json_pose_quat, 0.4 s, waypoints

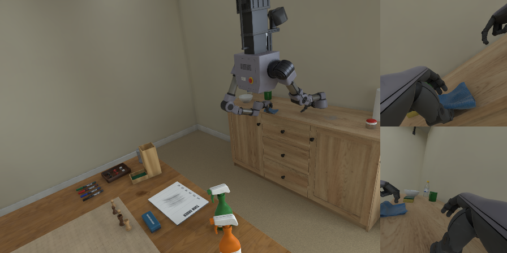R 538 97 899, -22 67 -71, 47 71 52, 69, tips 15 5 124, 24 89 125, 5 89 125, -11 40 67, -27 38 60. L 358 291 885, 51 21 -84, -77 -33 -55, 41, tips 16 -19 124, 23 -74 126, 5 -75 125, -11 -40 67, -27 -38 60. Base. Camera -1097 -1411 1737, 32 86 -39, 90 -41 -16
{"right": {"position": [0.538, 0.097, 0.899], "rotation": [0.189, -0.193, -0.905, -0.327], "gripper": 0.069, "thumb": [0.015, 0.005, 0.124], "index": [0.024, 0.089, 0.125], "middle": [0.005, 0.089, 0.125], "ring": [-0.011, 0.040, 0.067], "little": [-0.027, 0.038, 0.060]}, "left": {"position": [0.358, 0.291, 0.885], "rotation": [0.238, -0.799, 0.529, -0.160], "gripper": 0.041, "thumb": [0.016, -0.019, 0.124], "index": [0.023, -0.074, 0.126], "middle": [0.005, -0.075, 0.125], "ring": [-0.011, -0.040, 0.067], "little": [-0.027, -0.038, 0.060]}, "base": [0.000, 0.000, 0.000]}

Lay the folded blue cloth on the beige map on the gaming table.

{"left": {"position": [0.354, 0.289, 0.881], "gripper": 0.028, "thumb": [0.015, -0.025, 0.124], "index": [0.022, -0.065, 0.126], "middle": [0.005, -0.070, 0.125]}}
